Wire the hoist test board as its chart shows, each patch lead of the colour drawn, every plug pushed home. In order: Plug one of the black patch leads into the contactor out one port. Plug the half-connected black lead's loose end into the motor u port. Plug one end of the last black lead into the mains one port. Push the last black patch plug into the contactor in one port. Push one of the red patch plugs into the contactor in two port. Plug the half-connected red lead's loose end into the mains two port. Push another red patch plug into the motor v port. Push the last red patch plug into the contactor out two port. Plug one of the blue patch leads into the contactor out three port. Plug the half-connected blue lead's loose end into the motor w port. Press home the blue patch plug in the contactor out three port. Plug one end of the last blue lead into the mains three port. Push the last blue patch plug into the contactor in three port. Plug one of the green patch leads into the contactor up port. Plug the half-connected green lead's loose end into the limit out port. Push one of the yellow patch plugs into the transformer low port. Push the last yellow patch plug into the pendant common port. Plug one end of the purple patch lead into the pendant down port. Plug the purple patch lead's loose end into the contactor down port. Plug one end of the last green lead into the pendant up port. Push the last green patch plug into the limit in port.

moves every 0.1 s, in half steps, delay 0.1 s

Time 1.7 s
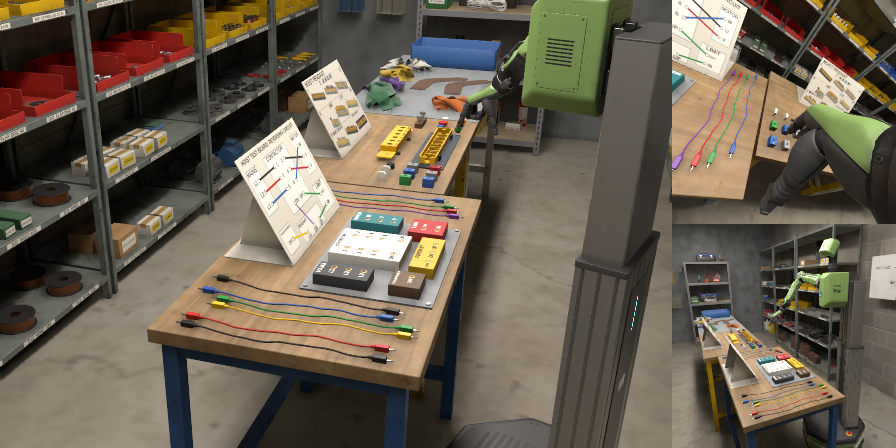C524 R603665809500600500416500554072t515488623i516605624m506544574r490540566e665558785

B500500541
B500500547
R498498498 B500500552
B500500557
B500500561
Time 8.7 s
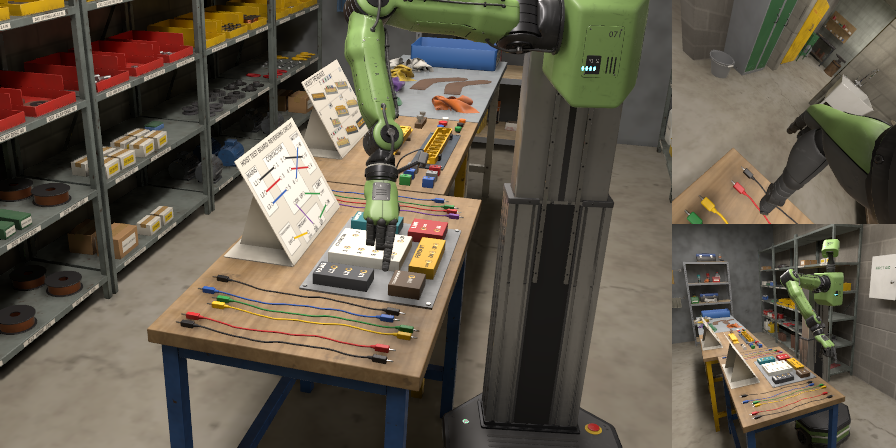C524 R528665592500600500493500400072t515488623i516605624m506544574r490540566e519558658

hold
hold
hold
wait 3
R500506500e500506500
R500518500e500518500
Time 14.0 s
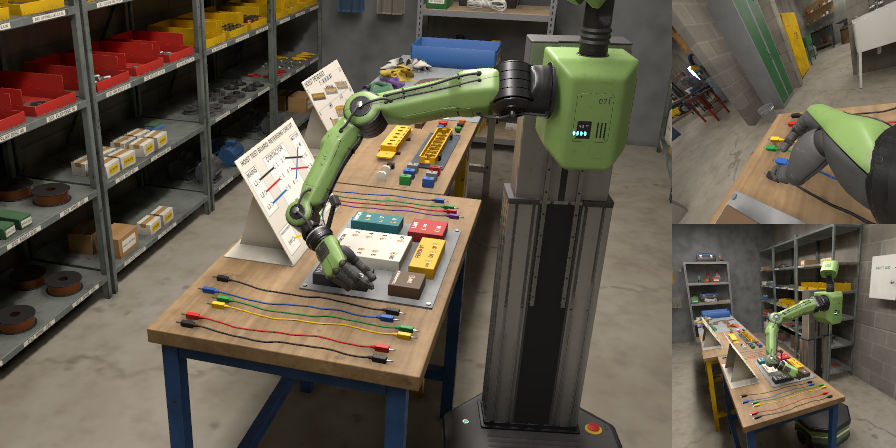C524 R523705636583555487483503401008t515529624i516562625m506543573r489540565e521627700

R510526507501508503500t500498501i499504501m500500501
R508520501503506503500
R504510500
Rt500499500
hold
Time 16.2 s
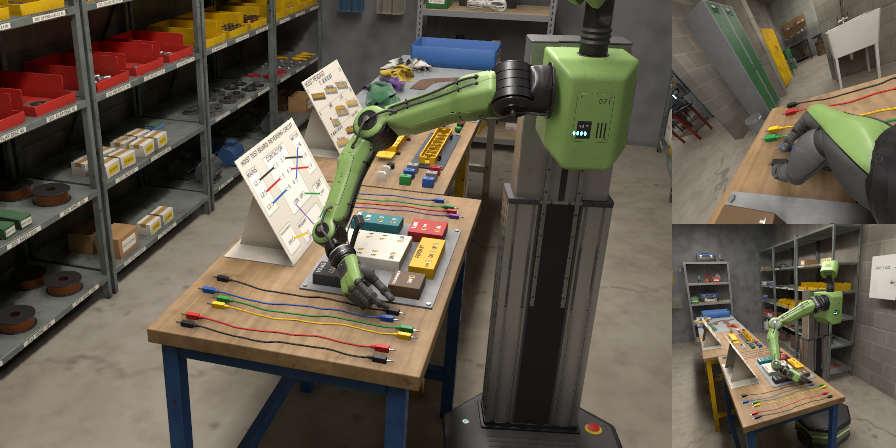C524 R532716634580553472467500406012t515527625i515565626m506544574r490540566e527637708

R504506495500502504500
R504506495502502505500
R503506497502500505500
R503506497502500505500
R503506499500500504500
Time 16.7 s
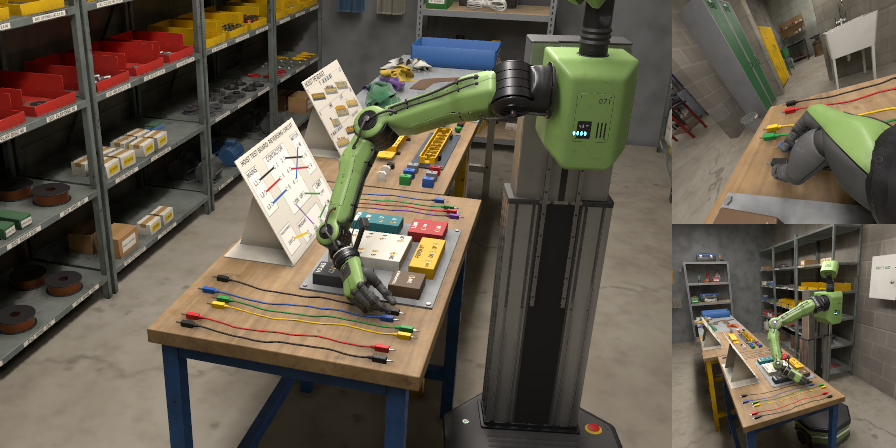C524 R533718633578556472466500406012t515527625i515565626m506544574r490540566e527637708

R502506501500500504500
R502506501500500504500
R502506501503500503500
R502504501503500503500i500501500
R502504501
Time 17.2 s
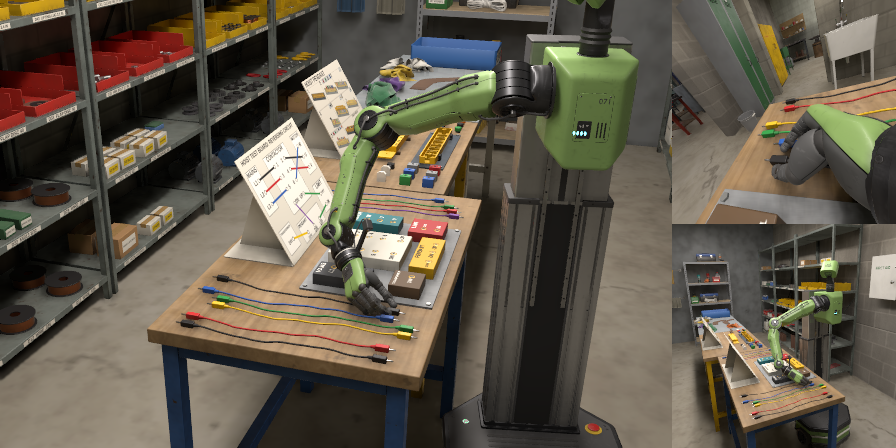C524 R534719633575560472466500406012t515527625i515565626m506544574r490540566e527637709

R502504501501500503500
R500504500i499502500
R500504500
R500502500502500501500
Rt499505500i500496500
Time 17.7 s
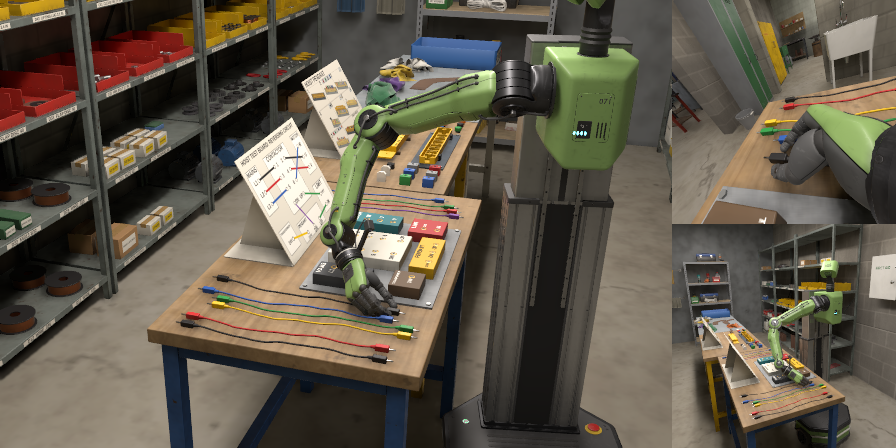C524 R534720634574561473466500406012t516527624i515565625m506544574r490540566e527637709

hold
Rt499505500
Rt499505500i500494500
Rt499505500
Rt498505500i500494500
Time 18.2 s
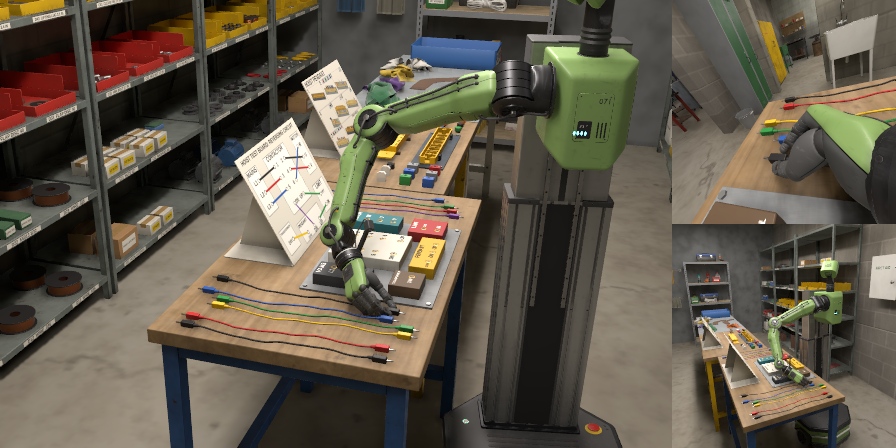C524 R534720633574561473466500406005t516533625i516562626m506544574r490540566e527636709

R501504503t499506499i501493499
Rt499502499i500496499
Rt500510496i502488496m500500499r500500499
Rt500520493i503479492m500500497r500500497
Rt501525490i504474489
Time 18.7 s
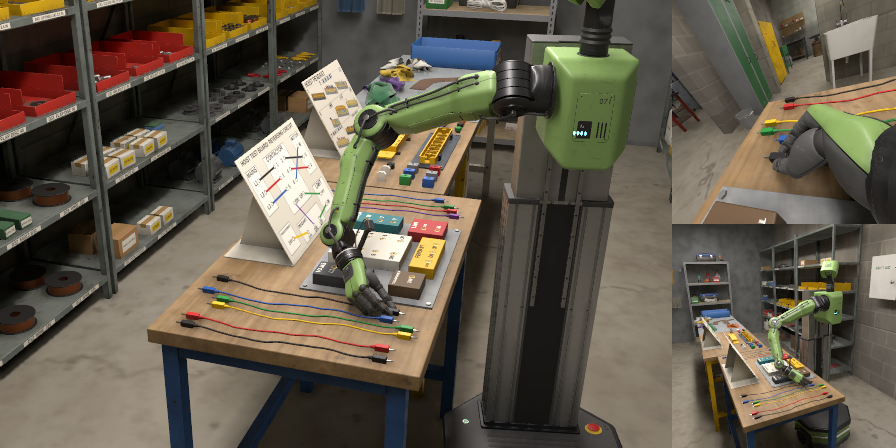C524 R534720633574561473466500406001t517536624i516559626m506544574r490540565e527637709

Rm500500497r500500497
Rm500500497r500500497
R499500502501500498500m500500497
R499498502499500497500m500500497r500500497
R499496502499500497500
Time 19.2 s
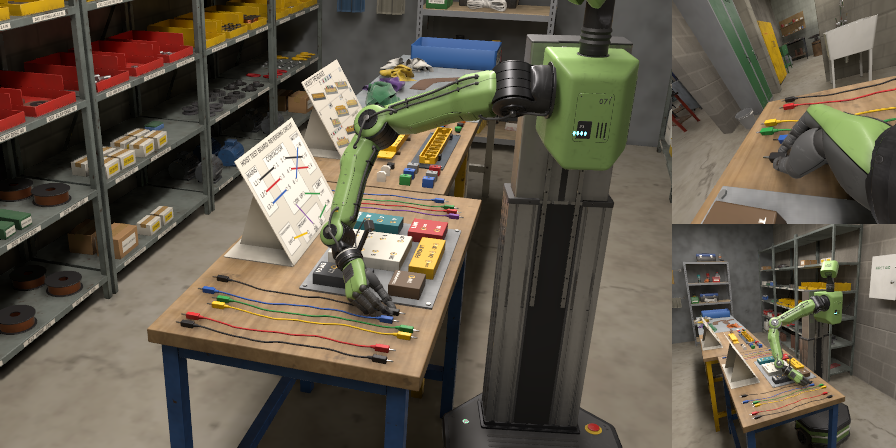C524 R534720634575561473466500406000t516537624i516559626m506544569r490540560e527637709

R500494500498500495500t501517494i503482493m500500497r500501497
R500490500499500493500t500511497i501487496m500500497
R500490500497500492500m500500497
R500490500497500492500m500500497r499501499
R500488500497498492500t501512496m500501498
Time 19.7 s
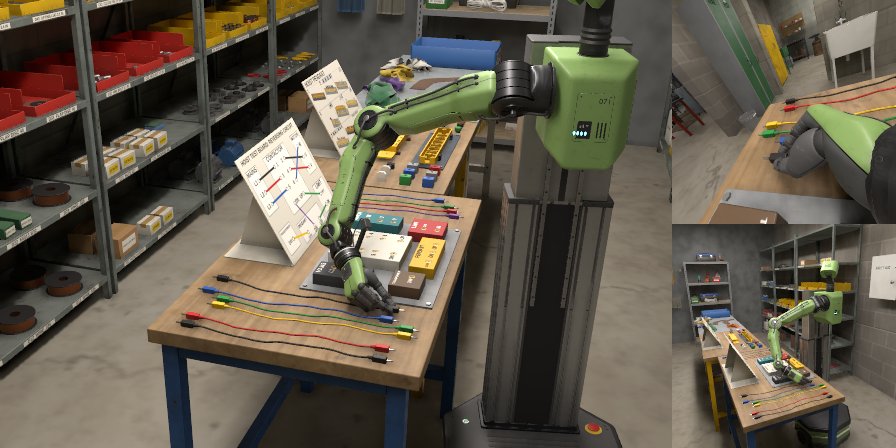C524 R534718634578556472466500406000t515536625i516559626m507544564r490541557e527638709

R503486499497498492500
R503488499497498492500t502513496i502488496r500501499
R504488500497498492500
R505486498497498492500
R506484496497496492500
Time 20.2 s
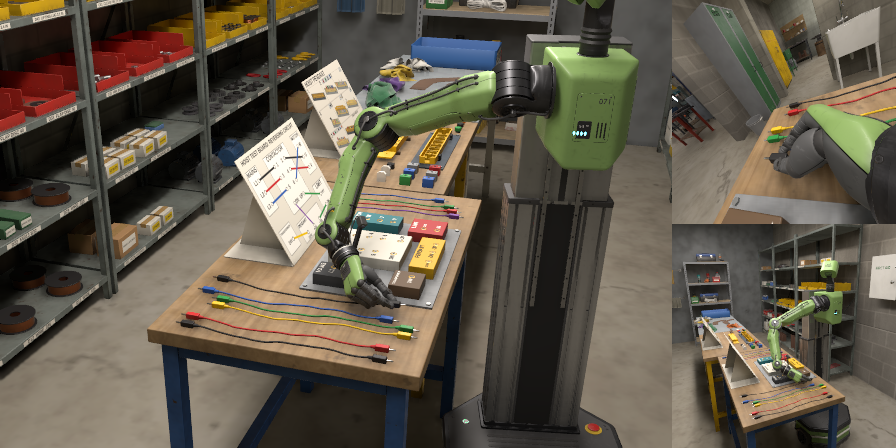C524 R534715634582550472467500406001t516536625i516559626m507545563r490543556e527638708

R505484498500496491500
R505484498500496491500
R503482497497496492500
R504482495497496492500
R505482498497496492500
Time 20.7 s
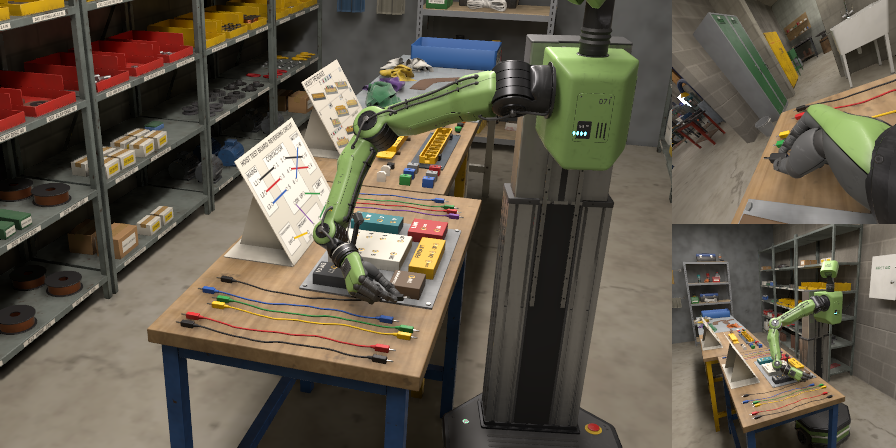C524 R536710633586543474471501404001t516536625i516559626m507545563r490543556e527637707

R505482498497494492500
R503482497499494493500
R503484497499496493500
R505488498499496493500
R503492499
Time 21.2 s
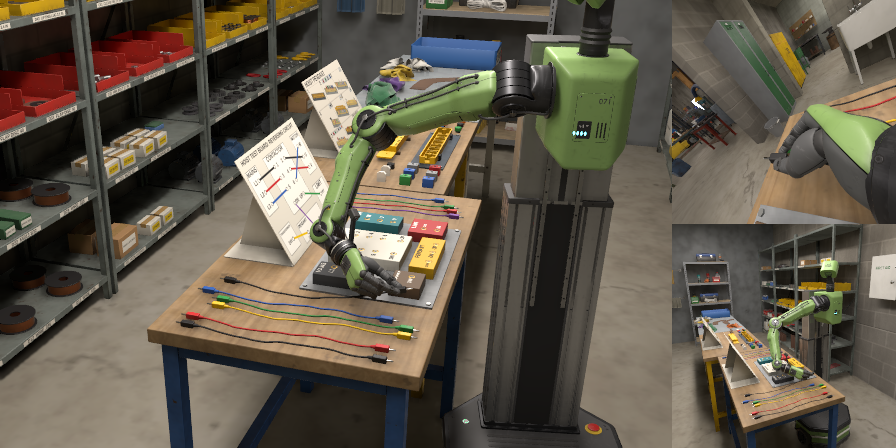C524 R537706632590536477475501403001t516536625i516559626m507545563r490543556e526636706

R503494499
hold
hold
hold
R500496500500498500500
R499494497501496503500
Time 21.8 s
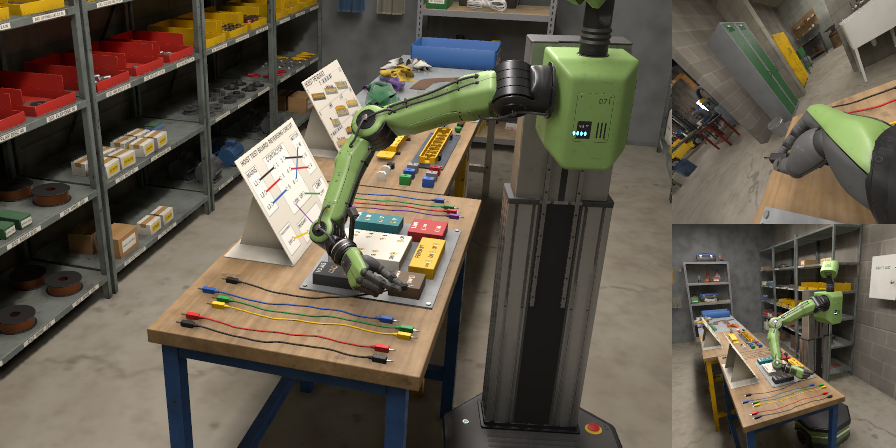C524 R537705632591535478476501403001t516536625i516559626m507545563r490543556e526636705

R498492495501494503500
R500490496501494503500
R499488497500492504500
R500488500498492504500
R502490501498492504500
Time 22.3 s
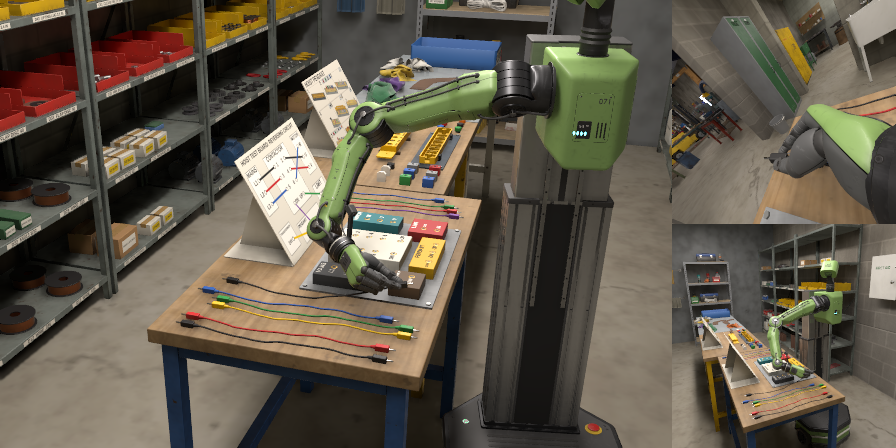C524 R537702632591538483481501402001t516536625i516559626m507545563r490543556e523632703

R502492501498492504500
R503490503498492504500
R504492506497492503500
R505494509497492503500
R504494511495492502500
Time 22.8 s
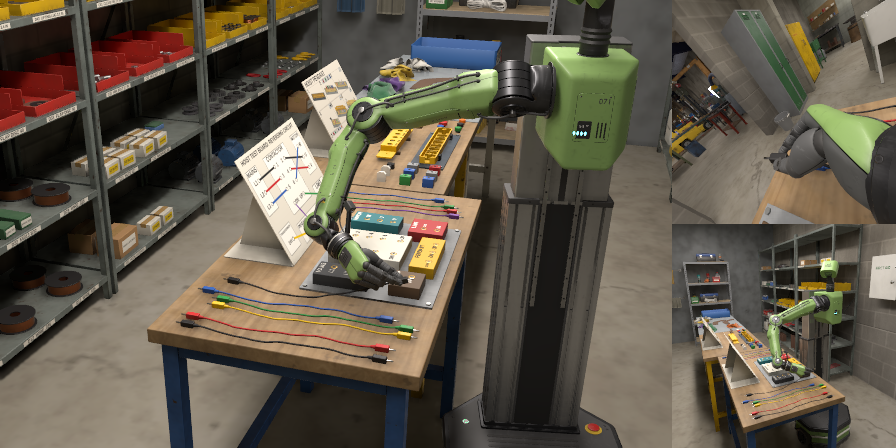C524 R537700633591541489488498401001t516536625i516559626m507545563r490543556e522630701

R505496513496494500500
R505496513496494500500
R506498516493494501500
R507498518493492501500
R508500521491494500500
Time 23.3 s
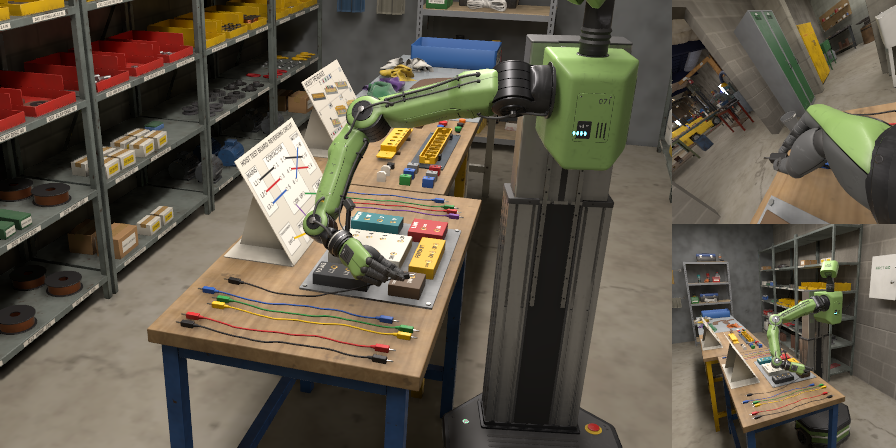C524 R539700637591541492494493400001t516536625i516559626m507545563r490543556e522630702

R508498521491494500500
R507500523491494500500
R507500525491496500500
R507502523491496500500
R507500518492498499500
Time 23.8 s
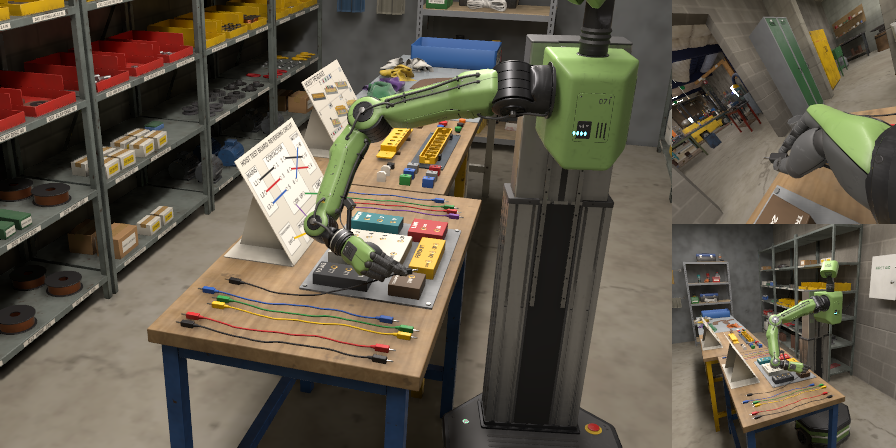C524 R540700642591541493499485401001t516536625i516559626m507545563r490543556e523631704

R505500513494498499500
R504500511496498500500
hold
hold
hold
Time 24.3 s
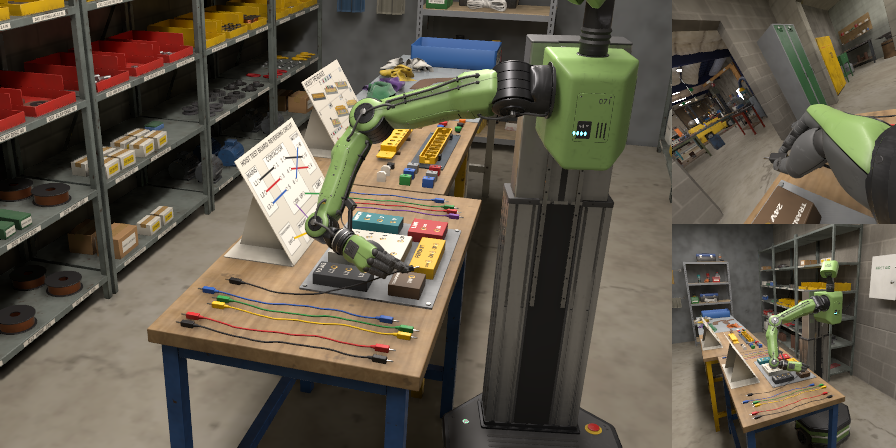C524 R541700645591540493501481402001t516536625i516559626m507545563r490543556e524632706

hold
R502498501
R502492501e502494501
R500478500e502482501
R500464500e502466501
R502450501e500458500
R502440501e499452497
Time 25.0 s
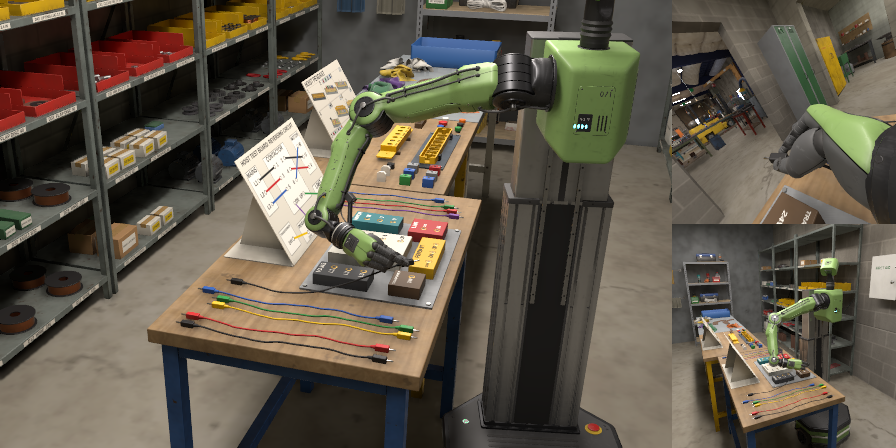C524 R541693645591540493501481402001t516536625i516559626m507545563r490543556e524625705

R502442501e499454497
R502446501e500454500
R502448501499504502500e500456500
R502450501e500456500
R502450501e500456500
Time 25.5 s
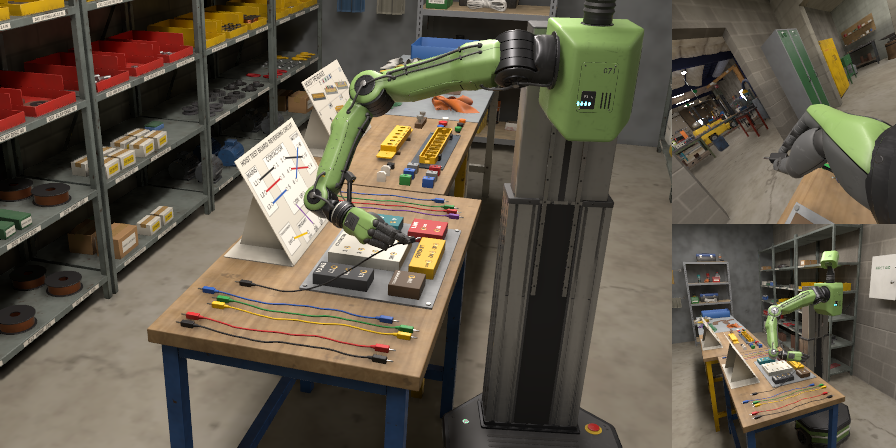C524 R541680645592539493502480402001t516536625i516559626m507545563r490543556e524613705

R502450501e500454500
R502452501e500454500
R502458501e501456503
R503472503e503466503
hold
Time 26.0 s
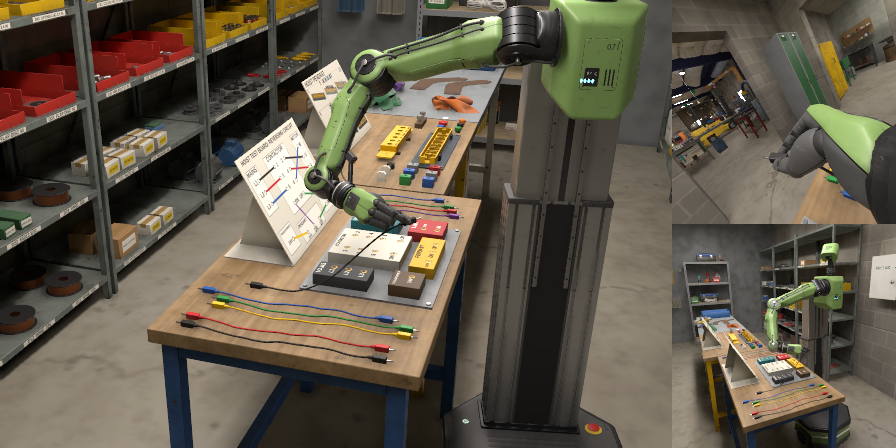C524 R541669645591540492500480402001t516536625i516559626m507545563r490543556e524601706

R500498500
hold
hold
hold
hold
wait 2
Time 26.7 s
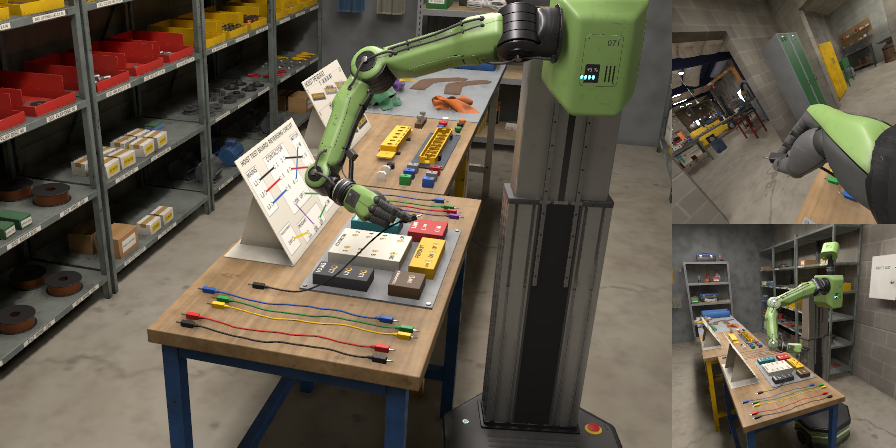C524 R541669645591540492500480402001t516536625i516559626m507545563r490543556e524601706

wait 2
R495504507495500507500
R487510514490498513500
R481516524487498519500
R478520530483498523500
R474522534480498526500
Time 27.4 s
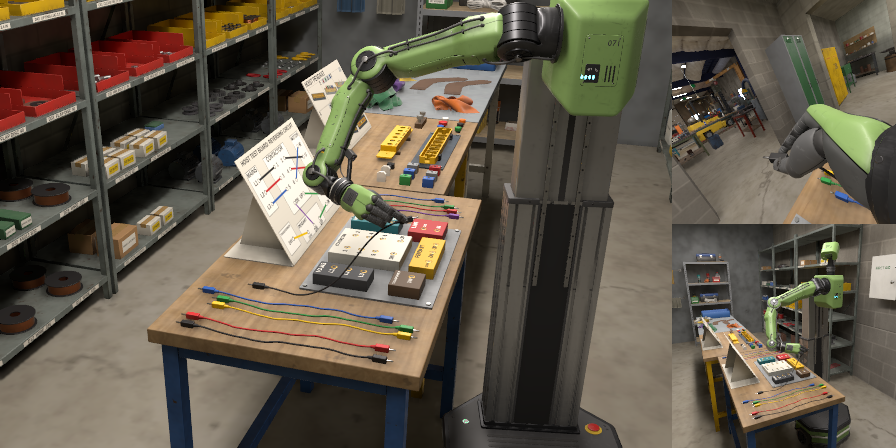C524 R538672649587549490504473404001t516536625i516559626m507545563r490543556e525601707

R473522536479496528500
R473522536480496531500
R473522536480496531500
R472520538481496529500
R472518538481496529500
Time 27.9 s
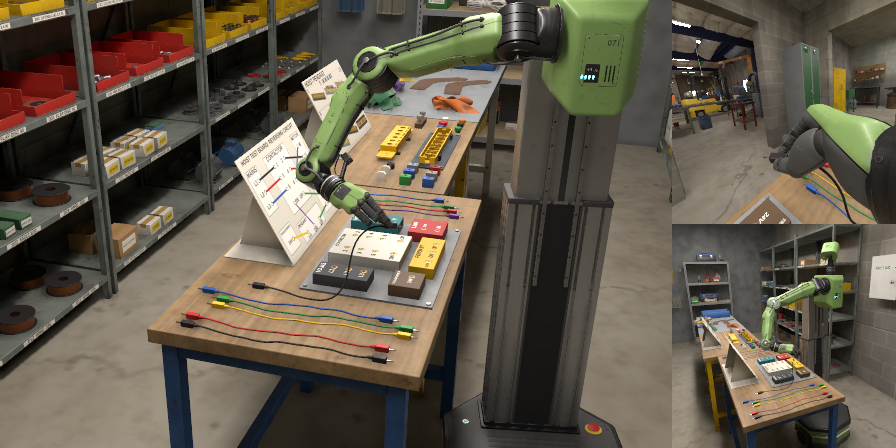C524 R530678658572567481516458411001t516536625i516559626m507545563r490543556e526602710

R473518536481496529500
R476518535481496529500
R477516533481496529500
R478516530482496527500
R479516528484496526500
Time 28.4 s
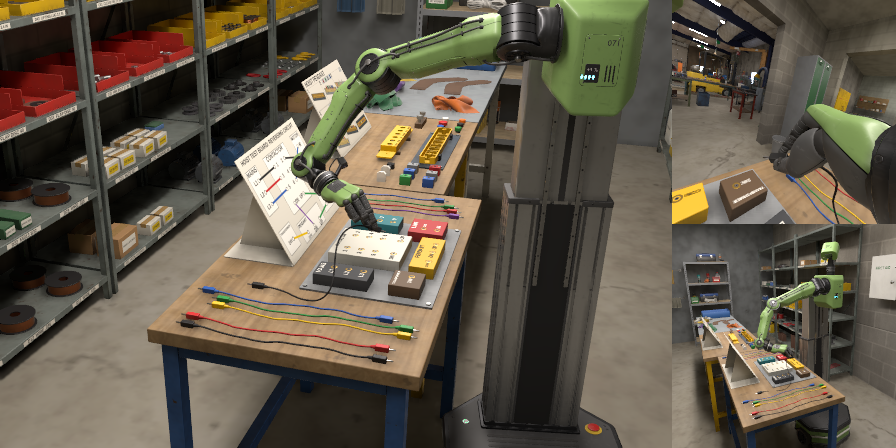C524 R523684667554579470531449420001t516536625i516559626m507545563r490543556e528604713

R481514524484498526500
R483514519483498523500
R485512515483498523500
R484512517486498522500
R486514522486498522500
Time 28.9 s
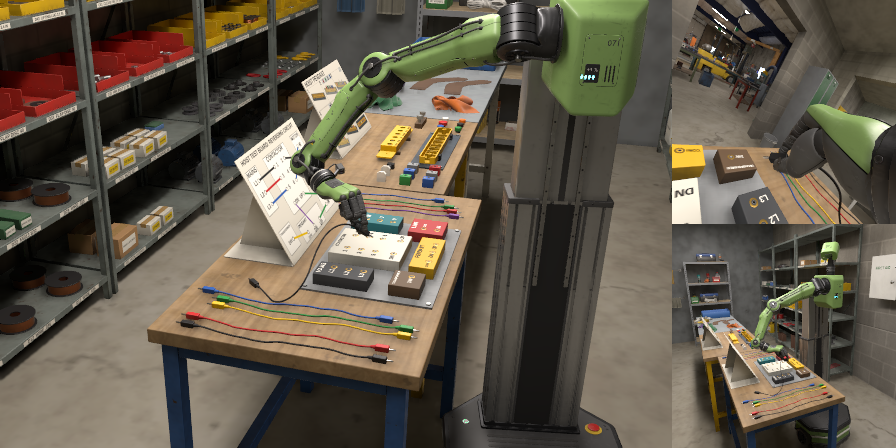C524 R517687672536584459544446429001t516536625i516559626m507545563r490543556e530607715

R491516540485498524500
R495516561486496527500
R499514581487494529500
R504510589486494531500
R506506595486492531500
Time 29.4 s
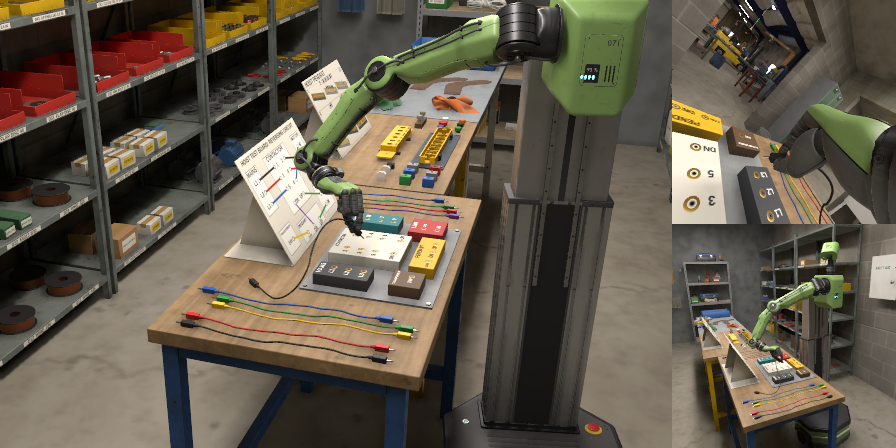C524 R515691686517584449559450437001t516536625i516559626m507545563r490543556e535609721

R509502598487492534500
R512498601490492533500
R516492603490492533500
R517488599492490534500
R518486593494490534500
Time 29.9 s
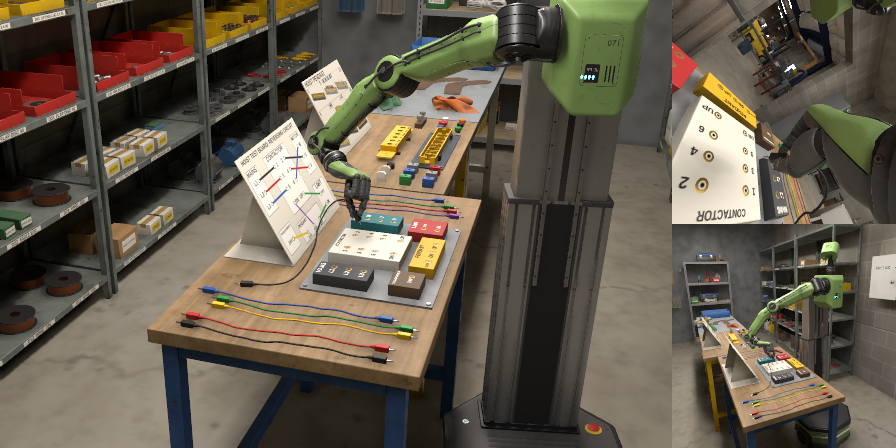C524 R517691712497580440577464447001t516536625i516559626m507545563r490543556e542609731

R517486586494490533500
R515488574498492530500
R508500552502492525500
R501514527504494521500
R495532498509498515500
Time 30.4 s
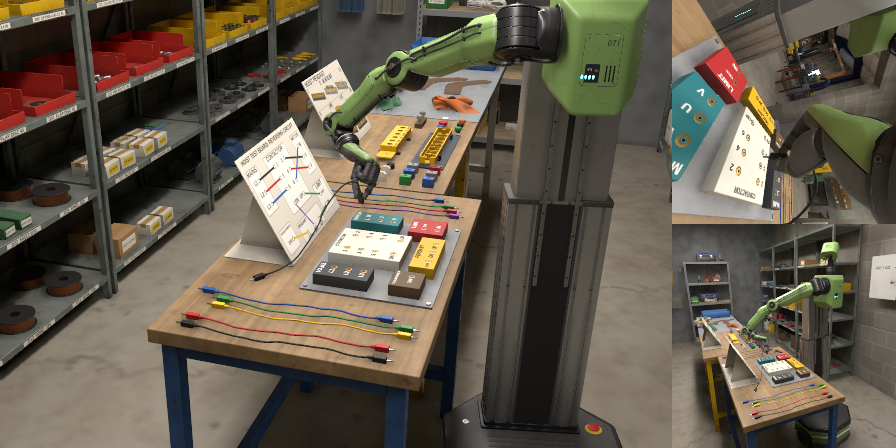C524 R519689731481576438588485454001t516536625i516559626m507545563r490543556e547607737

R492544479511502509500
R491546472510506507500t501514495i502487496
R494540473509506504500t501517494i502485495
R498532479507504503500t501514495i502487495
R499522487505504502500
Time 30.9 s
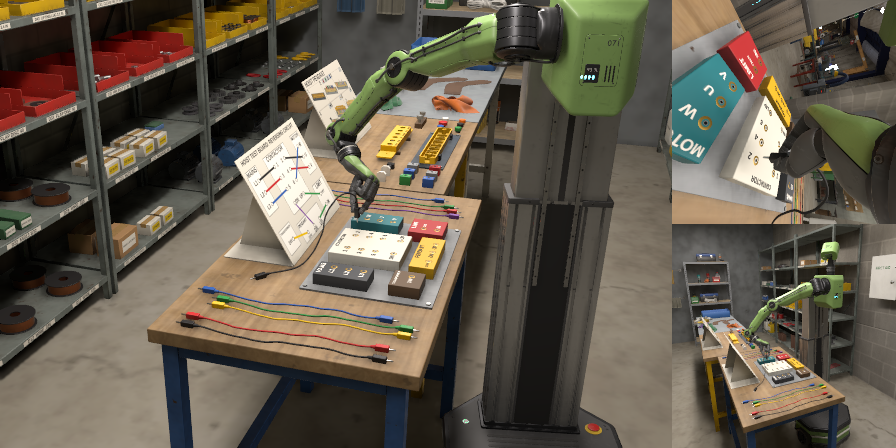C524 R517699726473579444587495451000t516537625i515559626m507545563r490543556e546608736

R501512494t501512496i502488496
hold
hold
R500500500
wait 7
R501500498499500502500
hold
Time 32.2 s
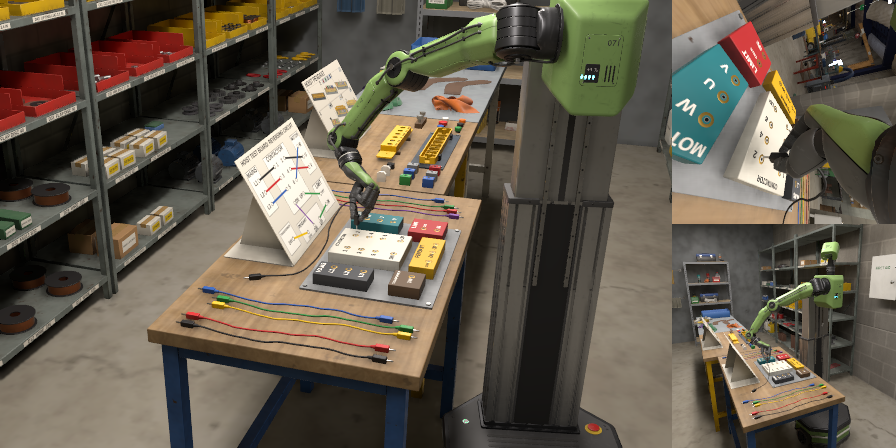C524 R517702725472579446586497450001t516537624i515559626m507545563r490543556e546608736

hold
R500500500
R500502500499500502500
hold
R501500498
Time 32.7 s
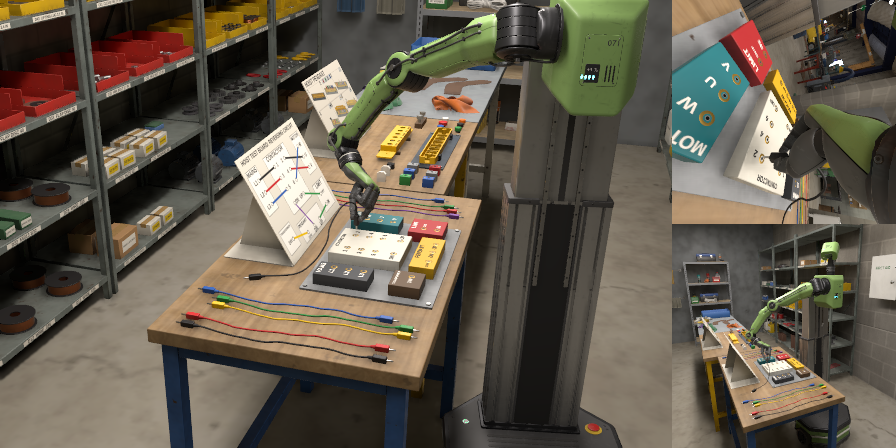C524 R517702725471579445587497450001t516537624i515560626m507545563r490543556e547609736

R499500497
R499500497499498502500
hold
hold
R500502500
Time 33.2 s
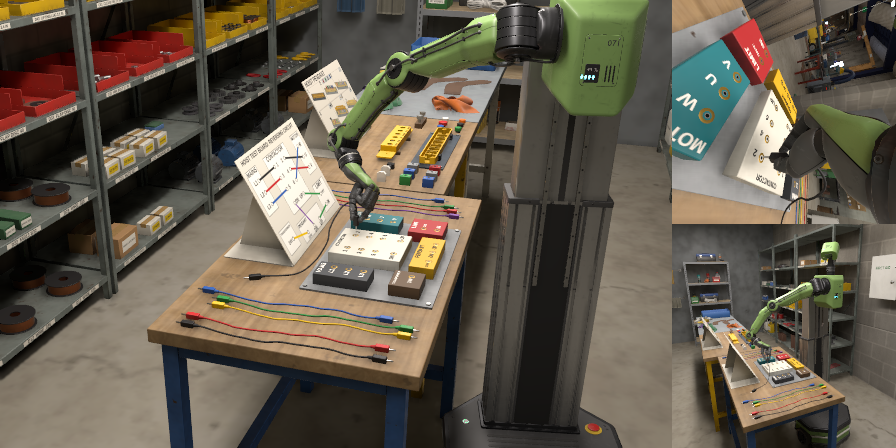C524 R517702724471578445587498451001t516537624i515560626m507545563r490543556e547609736

hold
R501502498499500502500
hold
hold
R500500500
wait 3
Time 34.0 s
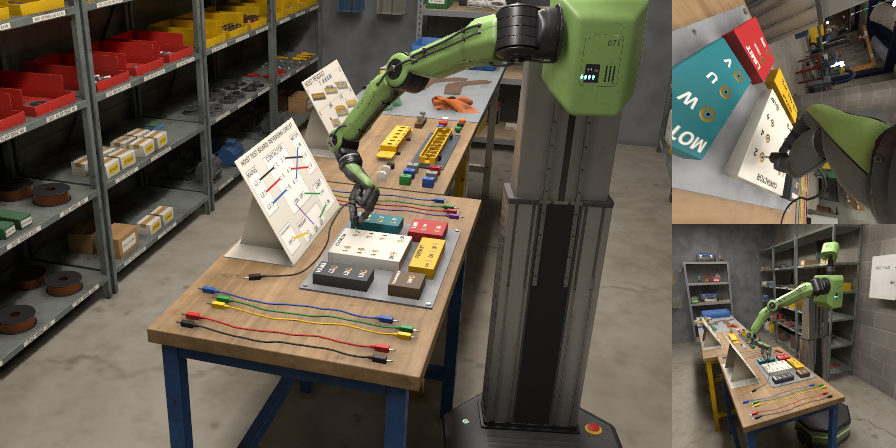C524 R517703724470578445587499451001t516537624i515560626m507545563r490543556e547609736

R500500500
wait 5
R500502496501498503500
R501506492503496503500
R501506492
R501506494502500501500
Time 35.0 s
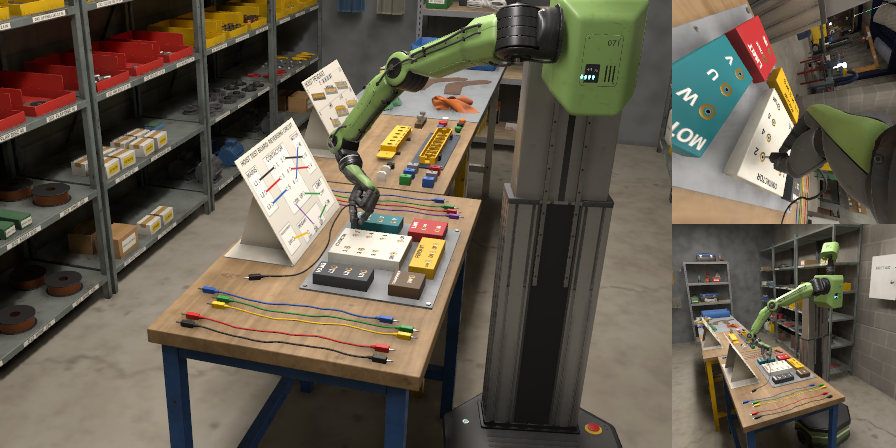C524 R517704723470578445588501452001t516537624i515560626m507545563r490543556e546608736

R500504496
R500504496
R500504496500502500500
R500504496
R501504498
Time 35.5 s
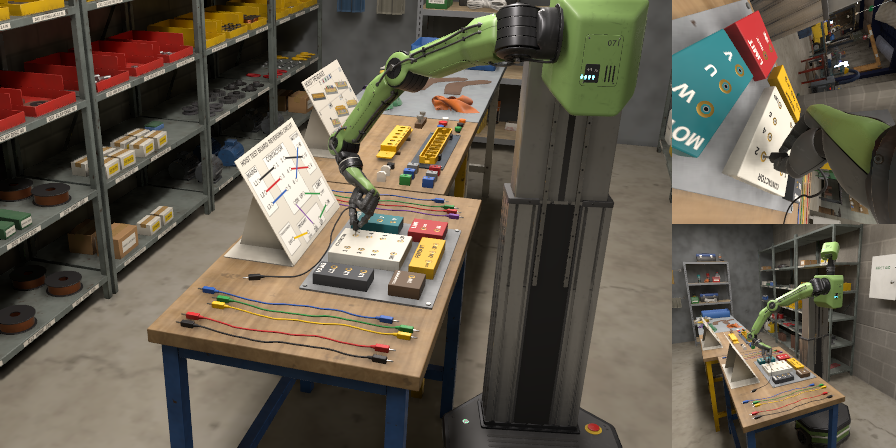C524 R517705722469578446587501451001t516537624i515560626m507545563r490543556e546609736

R502504501500502500500
R501504503
R501502503500502500500
R499502502
hold
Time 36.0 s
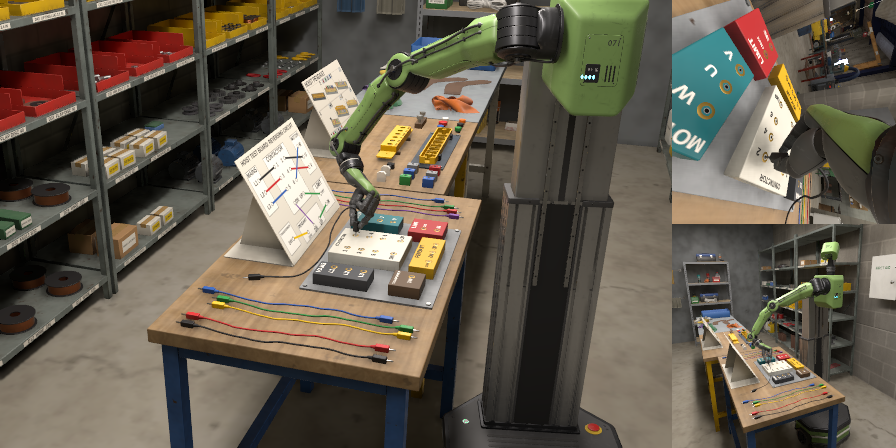C524 R517705722468578446586501450000t516537624i515560626m507545563r490543556e547609736

Rt501513495i503486495
Rt501515494i503483494
R500502500t501520493i503479492
R500506500499502502500t503527488i505471487
R500510500498504504500t502526489i505473488
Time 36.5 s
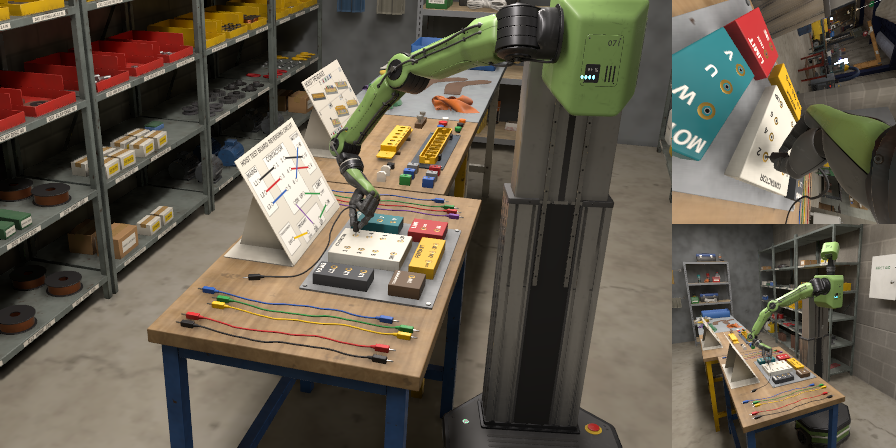C524 R517706722467578446586501449000t515538624i515559626m507545563r490543556e547610736

R500510500498504504500t503528487i506471486
R498510499t504530485i506468484
R498508499499502502500t504532485i506466483
R498508499500504500500i507466483
Rt505531485
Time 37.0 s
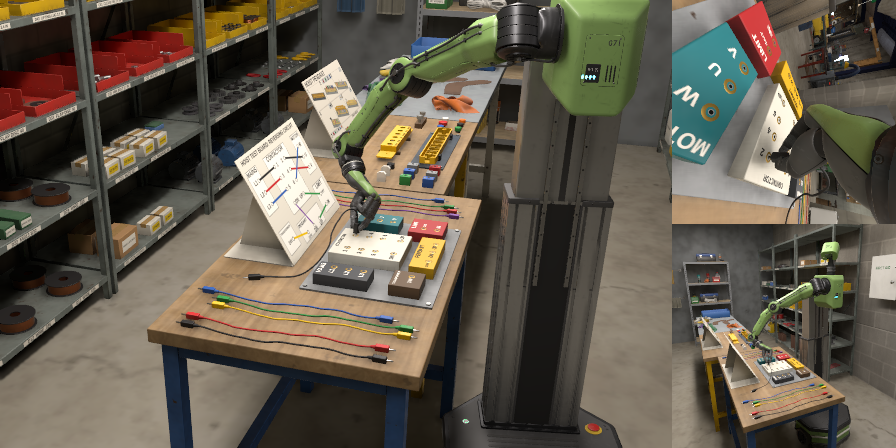C524 R517707722465577446585501447000t514538624i516559626m507545563r490543556e549612736

hold
hold
hold
R493502501t506530486i507468484
R490496502t506529486i506469485
R490496502502498501500t505528487
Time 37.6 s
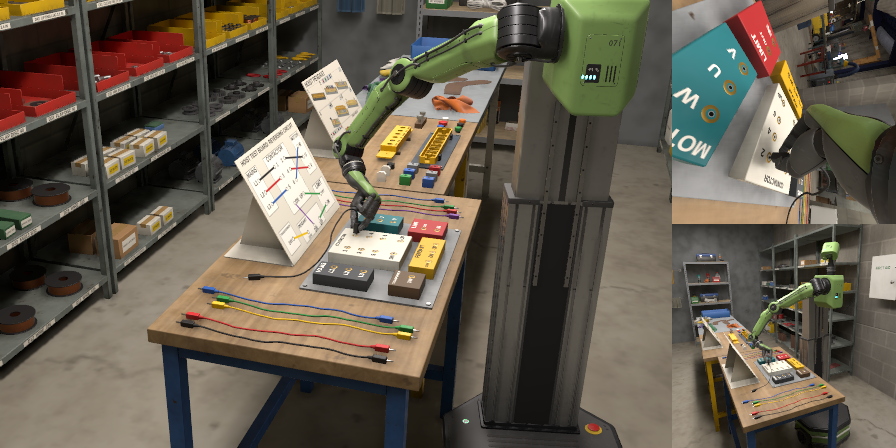C524 R517707722465577446585501447000t516538624i515560626m507545563r490543556e549613735

Rt503527487i506470486
R497500501
R498502499t501526488
R497504501499502502500
R497504503
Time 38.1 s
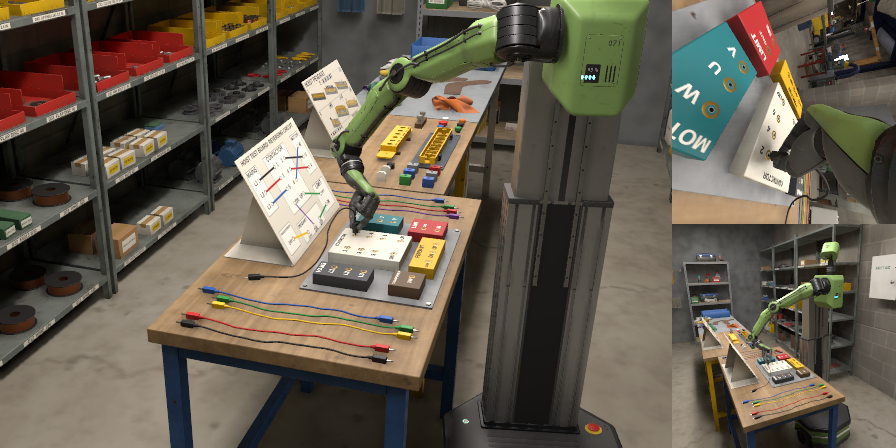C524 R516707722465577446585501447000t517538624i515560626m507545563r490543556e548612735

R496504505502502501500i506471486
R496504505502502501500
R497506503
R497508501500502500500
hold
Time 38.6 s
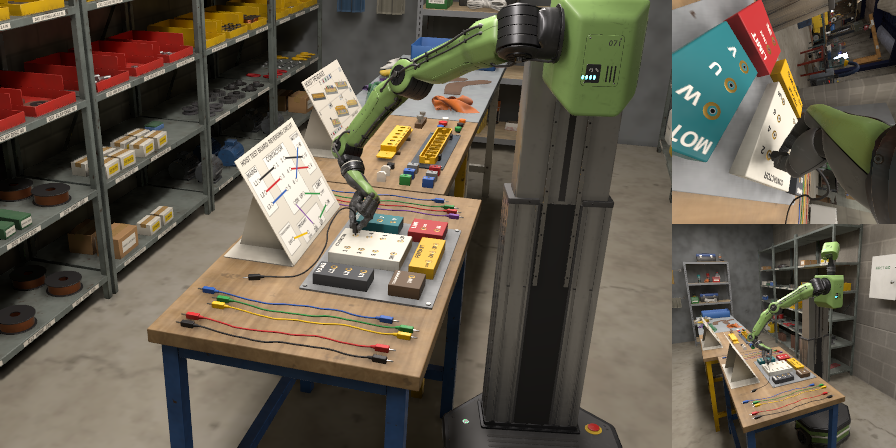C524 R516707722464576446584501446000t516539624i515560626m507545563r490543556e549613735

R496506500502502501500
hold
hold
hold
R497504501502500501500t502529486i506467484
